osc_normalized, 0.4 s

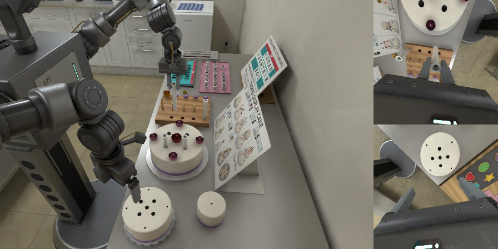R 432 -282 1044, 0 0 -100, 91 -42 0, 110. L 470 224 1056, 0 0 -100, -100 0 0, 24. Base. Camera 671 -595 1579, -13 74 -66, 98 17 0

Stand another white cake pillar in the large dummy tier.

[0.000, 0.000, 0.000, 0.000, 0.000, 0.000, -1.00, 0.302, -0.494, 0.050, 0.000, 0.000, 0.000, 0.62, 0.000, 0.000, 0.000]
